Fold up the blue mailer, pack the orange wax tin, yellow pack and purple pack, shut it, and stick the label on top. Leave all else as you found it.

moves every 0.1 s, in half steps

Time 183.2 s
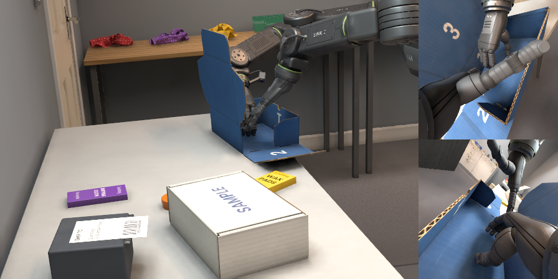C518 R515619632502599485515485402048t513510604i517570605m503570605r490570602l477572591e560564710 L533609609526597497596474488081t602499526i523379581m505370585r486378582l468396571e588543547

L469500526500470500500m498501501
L479502517500480500500m498501501
Lm498501501
Lm498499499
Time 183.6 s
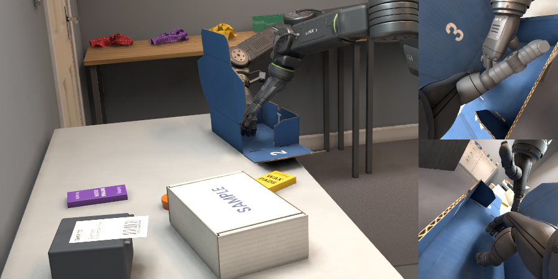C518 R515619632502599485515485402047t512510604i517570605m503570605r490570602l477572591e560564710 L529609612526597500597474499081t602499526i523379581m503373588r486378582l468396571e584542552

Lm498497497
Lm499495494
Rt501498501 Lm499493492
Lm500492489
Lm500491488
Lm501491487
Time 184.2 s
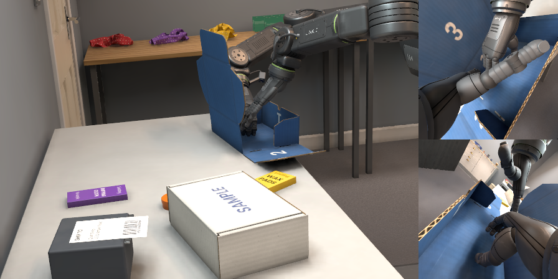C518 R515619632502599485515485402048t512509604i517570605m503570605r490570602l477572591e560564710 L530609612526596500596474499081t602499526i523379581m503372586r486378582l468396571e584542552

Lm501491487
hold
Lm500495492
Rt503498501 Lm498495492
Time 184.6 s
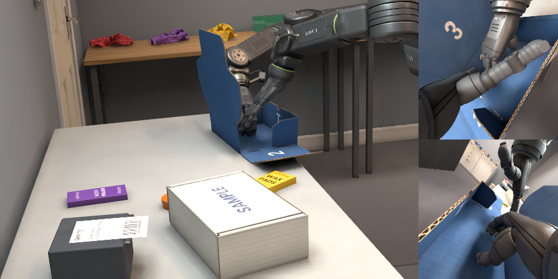C518 R515619632502599485515485402047t511510604i517570605m503570605r490570602l477572591e560564710 L530609612527596500596473499081t602499526i523379581m505368582r486378582l468396571e584542552

Rt503497501 Lm497495492
Lm496495492
Rt504497501 Lm495496492
hold
Rt504496501 L507500488500510502500m495496492
L526498471500530502500
Rt504495500 L539500452500548504500
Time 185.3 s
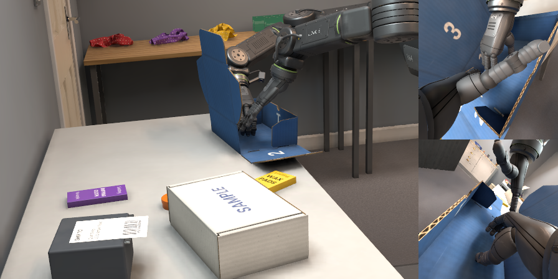C518 R515619632502599485515485402047t512510605i517570605m503570605r490570602l477572591e560564710 L532609610526597497596474490081t602499526i523379581m500366579r486378582l468396571e585542550

Rt504495500 L541500438502558506500m501495492
L536502430502560506500m505496493
L528504425504562506500m509497494
Rt505496501 L520506421504560508500m510502502e565518437
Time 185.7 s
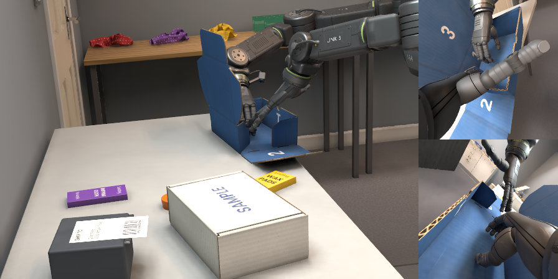C518 R515619632502599485515485402048t512509604i517570605m503570605r490570602l477572591e560564710 L537609598520598491588478457081t602500526i523379581m506363573r486378582l468396571e595545538

L512508417506558508500m504508511
L516502415504546508500m498508512
L530490415504530504500m495506508
Rt505495500 L556496433509514511500m496502503
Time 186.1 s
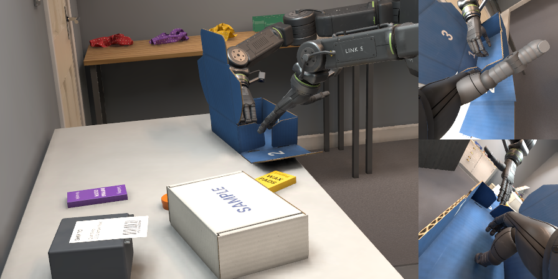C518 R515619632502599485515485402048t512509605i517570605m503570605r490570602l477572591e560564710 L541609584513599489575483436081t602500526i523379581m506371585r486378582l468396571e607548528

Rt505495500 L584516462521506525500m497501501
L605538489534504540500
L616550506542504548500
Rt506495501 L616558506542504544500
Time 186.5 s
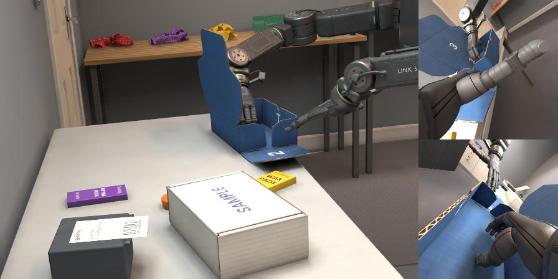C518 R515619632502599485515485402049t512509604i517570605m503570605r490570602l477572591e560564710 L557615582491599508574512434081t602500526i523379581m503372586r486378582l468396571e630556518

Rt506496501 L612572500532504534500
L589568493521502521500
L554546495
hold
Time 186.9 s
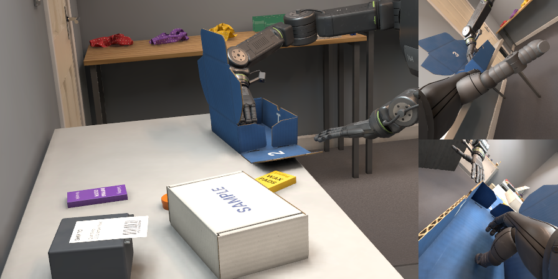C518 R515619632502599485515485402048t512509604i517570605m503570605r490570602l477572591e560564710 L570624581478596519570529435081t602500526i523379581m503372586r486378582l468396571e649560516

L506506502
Rt507496500
hold
hold
Rt507496501
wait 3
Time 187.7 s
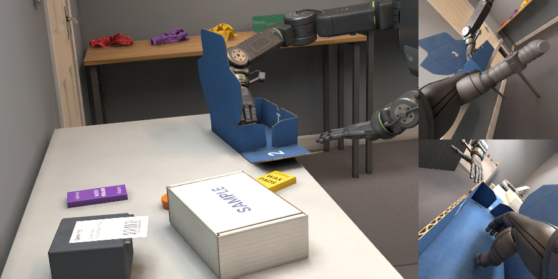C518 R515619632502599485515485402048t512509604i517570605m503570605r490570602l477572591e560564710 L570625581478596520570529435081t602500526i523379581m503372586r486378582l468396571e650560516

L500524498500502500500
L500546494500504500500
L501564490
Rt508496501 L499566490500504500500
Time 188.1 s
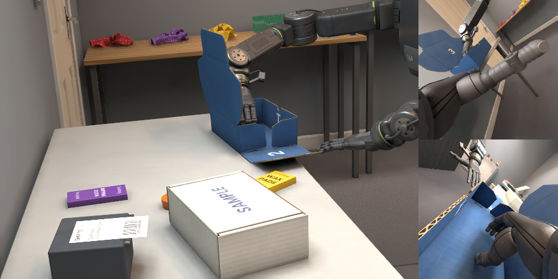C518 R515619632502599485515485402048t512509604i517570605m503570605r490570602l477572591e560564710 L570632580479596520569529434081t602500526i523379581m503372586r486378582l468396571e647561516

L494558496
L488546503
L473528511
L461512514
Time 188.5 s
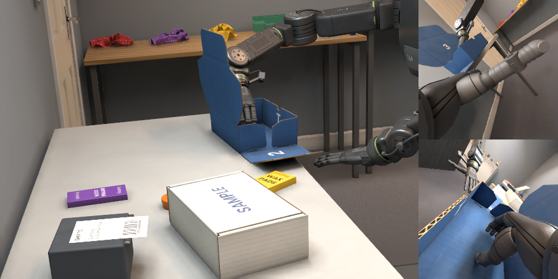C518 R515619632502599485515485402048t512509605i517570605m503570605r490570602l477572591e560564710 L568639580479596521568530433081t602500526i523379581m503372586r486378582l468396571e641563517

L453500516
Rt508496500 L455492516
L466484508498502500500
L480474501
